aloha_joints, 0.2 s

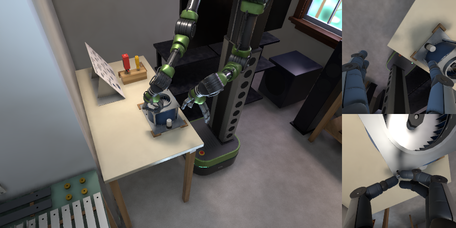R joints -43 41 32 -37 -62 -103, 560 152 940, -9 -2 -100, -94 34 8, 1, tips 0 -10 129, 12 10 131, -12 7 130. L joints 33 -6 114 42 -105 100, 402 342 1039, 0 -1 -100, 50 -86 1, 126, tips 0 75 146, 12 -74 146, -12 -74 147. Torso joints 823. Base. Camera 857 1047 1867, -29 -64 -71, -91 41 1
[0.572, -0.102, 1.993, 0.735, -1.839, 1.749, 1.00, 0.000, 0.075, 0.146, 0.012, -0.074, 0.146, -0.012, -0.074, 0.147, -0.746, 0.707, 0.558, -0.649, -1.083, -1.801, 0.01, 0.000, -0.010, 0.129, 0.012, 0.010, 0.131, -0.012, 0.007, 0.130, 0.823, 0.000, 0.000, 0.000]

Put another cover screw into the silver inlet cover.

[0.572, -0.102, 1.993, 0.735, -1.839, 1.749, 1.00, 0.000, 0.075, 0.146, 0.012, -0.074, 0.146, -0.012, -0.074, 0.147, -0.743, 0.742, 0.476, -0.654, -1.044, -1.775, 0.00, 0.000, -0.009, 0.129, 0.012, 0.007, 0.130, -0.012, 0.007, 0.130, 0.823, 0.000, 0.000, 0.000]
